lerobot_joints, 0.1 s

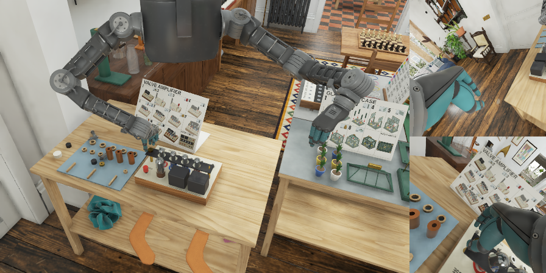R joints 33 54 -82 113 81 -75 -104, 210 -186 954, 0 -1 -100, -93 38 0, 38, tips 23 22 124, 23 75 126, 6 74 126, -10 41 66. L joints 61 42 -30 61 84 -89 -54, 652 371 1289, 2 -5 -100, -49 87 -5, 4, tips 15 -33 124, 16 -61 125, 7 -43 74, -10 -40 66. Torso joints 597. Base. Camera 1348 -142 1936, -76 15 -63, 17 98 3
{"right_j1.pos": 33.0, "right_j2.pos": 54.3, "right_j3.pos": -81.5, "right_j4.pos": 113.4, "right_j5.pos": 81.2, "right_j6.pos": -75.3, "right_j7.pos": -104.1, "right_grip.pos": 40, "right_thumb_x.pos": 22.5, "right_thumb_y.pos": 21.6, "right_thumb_z.pos": 124.1, "right_index_x.pos": 23.2, "right_index_y.pos": 74.8, "right_index_z.pos": 125.7, "right_middle_x.pos": 6.1, "right_middle_y.pos": 74.3, "right_middle_z.pos": 125.6, "right_ring_x.pos": -10.0, "right_ring_y.pos": 40.5, "right_ring_z.pos": 66.0, "left_j1.pos": 61.4, "left_j2.pos": 41.9, "left_j3.pos": -29.8, "left_j4.pos": 60.6, "left_j5.pos": 84.0, "left_j6.pos": -88.8, "left_j7.pos": -54.4, "left_grip.pos": 5, "left_thumb_x.pos": 15.0, "left_thumb_y.pos": -32.7, "left_thumb_z.pos": 124.0, "left_index_x.pos": 15.8, "left_index_y.pos": -60.8, "left_index_z.pos": 125.3, "left_middle_x.pos": 6.6, "left_middle_y.pos": -43.3, "left_middle_z.pos": 74.0, "left_ring_x.pos": -10.0, "left_ring_y.pos": -40.1, "left_ring_z.pos": 65.8, "t1.pos": 597.2, "forward.pos": 0.0, "left.pos": 0.0, "turn_left.pos": 0.0}

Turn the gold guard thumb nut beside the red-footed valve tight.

{"right_j1.pos": 33.7, "right_j2.pos": 54.9, "right_j3.pos": -83.1, "right_j4.pos": 114.4, "right_j5.pos": 81.3, "right_j6.pos": -74.3, "right_j7.pos": -103.5, "right_grip.pos": 36, "right_thumb_x.pos": 20.5, "right_thumb_y.pos": 25.6, "right_thumb_z.pos": 124.1, "right_index_x.pos": 23.2, "right_index_y.pos": 74.7, "right_index_z.pos": 125.7, "right_middle_x.pos": 6.2, "right_middle_y.pos": 75.0, "right_middle_z.pos": 125.6, "right_ring_x.pos": -10.0, "right_ring_y.pos": 40.7, "right_ring_z.pos": 65.5, "left_j1.pos": 61.5, "left_j2.pos": 41.9, "left_j3.pos": -29.8, "left_j4.pos": 60.6, "left_j5.pos": 84.0, "left_j6.pos": -88.9, "left_j7.pos": -54.3, "left_grip.pos": 5, "left_thumb_x.pos": 15.1, "left_thumb_y.pos": -33.1, "left_thumb_z.pos": 124.1, "left_index_x.pos": 15.2, "left_index_y.pos": -60.0, "left_index_z.pos": 125.4, "left_middle_x.pos": 6.6, "left_middle_y.pos": -43.2, "left_middle_z.pos": 74.0, "left_ring_x.pos": -10.0, "left_ring_y.pos": -40.2, "left_ring_z.pos": 65.8, "t1.pos": 596.4, "forward.pos": 0.0, "left.pos": 0.2, "turn_left.pos": 0.0}
